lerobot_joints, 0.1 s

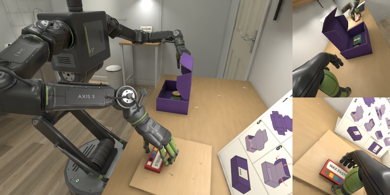R joints 60 72 -81 112 40 -53 63, 476 -344 810, 1 -1 -100, 99 -12 1, 65, tips 15 8 125, 21 89 126, 4 87 126, -13 87 121, -27 86 110. L joints 38 62 -32 87 108 -68 -58, 489 318 885, 9 -19 -98, -43 88 -21, 63, tips 15 -8 124, 23 -86 125, 6 -86 125, -10 -40 67, -21 -39 60. Torso joints 382. Base. Camera 545 -741 1241, -23 84 -48, 97 26 -1
{"right_j1.pos": 60.4, "right_j2.pos": 72.2, "right_j3.pos": -81.4, "right_j4.pos": 111.7, "right_j5.pos": 39.8, "right_j6.pos": -53.3, "right_j7.pos": 63.1, "right_grip.pos": 68, "right_thumb_x.pos": 15.0, "right_thumb_y.pos": 7.8, "right_thumb_z.pos": 124.7, "right_index_x.pos": 20.9, "right_index_y.pos": 88.7, "right_index_z.pos": 125.8, "right_middle_x.pos": 4.2, "right_middle_y.pos": 87.0, "right_middle_z.pos": 125.5, "right_ring_x.pos": -12.8, "right_ring_y.pos": 86.5, "right_ring_z.pos": 121.3, "right_little_x.pos": -26.7, "right_little_y.pos": 85.7, "right_little_z.pos": 110.1, "left_j1.pos": 37.7, "left_j2.pos": 62.3, "left_j3.pos": -32.3, "left_j4.pos": 87.2, "left_j5.pos": 108.0, "left_j6.pos": -67.7, "left_j7.pos": -58.0, "left_grip.pos": 66, "left_thumb_x.pos": 15.2, "left_thumb_y.pos": -7.7, "left_thumb_z.pos": 124.2, "left_index_x.pos": 23.3, "left_index_y.pos": -85.8, "left_index_z.pos": 125.2, "left_middle_x.pos": 6.1, "left_middle_y.pos": -86.2, "left_middle_z.pos": 125.0, "left_ring_x.pos": -9.8, "left_ring_y.pos": -40.0, "left_ring_z.pos": 66.6, "left_little_x.pos": -21.3, "left_little_y.pos": -39.0, "left_little_z.pos": 60.1, "t1.pos": 382.0, "forward.pos": 0.0, "left.pos": 0.0, "turn_left.pos": 0.0}

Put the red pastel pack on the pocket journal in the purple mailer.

{"right_j1.pos": 60.0, "right_j2.pos": 72.0, "right_j3.pos": -81.5, "right_j4.pos": 111.4, "right_j5.pos": 39.2, "right_j6.pos": -52.9, "right_j7.pos": 63.4, "right_grip.pos": 65, "right_thumb_x.pos": 14.8, "right_thumb_y.pos": 8.5, "right_thumb_z.pos": 124.8, "right_index_x.pos": 20.9, "right_index_y.pos": 85.8, "right_index_z.pos": 125.8, "right_middle_x.pos": 4.1, "right_middle_y.pos": 85.2, "right_middle_z.pos": 125.5, "right_ring_x.pos": -12.8, "right_ring_y.pos": 85.9, "right_ring_z.pos": 121.3, "right_little_x.pos": -27.4, "right_little_y.pos": 87.0, "right_little_z.pos": 109.6, "left_j1.pos": 37.6, "left_j2.pos": 62.3, "left_j3.pos": -32.3, "left_j4.pos": 87.2, "left_j5.pos": 108.0, "left_j6.pos": -67.7, "left_j7.pos": -58.0, "left_grip.pos": 66, "left_thumb_x.pos": 14.4, "left_thumb_y.pos": -7.3, "left_thumb_z.pos": 124.2, "left_index_x.pos": 23.3, "left_index_y.pos": -86.5, "left_index_z.pos": 125.2, "left_middle_x.pos": 6.1, "left_middle_y.pos": -86.5, "left_middle_z.pos": 124.9, "left_ring_x.pos": -9.6, "left_ring_y.pos": -40.0, "left_ring_z.pos": 66.1, "left_little_x.pos": -20.7, "left_little_y.pos": -38.9, "left_little_z.pos": 59.8, "t1.pos": 382.0, "forward.pos": 0.0, "left.pos": 0.1, "turn_left.pos": 0.0}
